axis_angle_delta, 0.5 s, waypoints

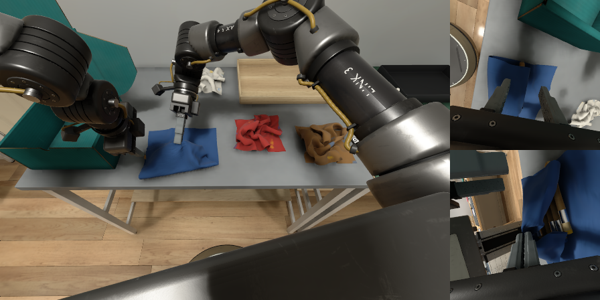R 472 32 92, -72 34 -61, 62 -9 -78, 2. L 475 135 107, 31 -4 -95, 94 -12 31, 50. Base. Head -14 55. Camera 120 -17 513, 56 -14 -82, -24 -97 0

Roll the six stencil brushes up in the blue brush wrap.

right position: -2.3 0.5 4.3; rotation: 0.00 -0.99 -0.13 17.5; gripper: 0.3
left position: 0.0 0.0 0.0
base: 0.0 0.0 0.0
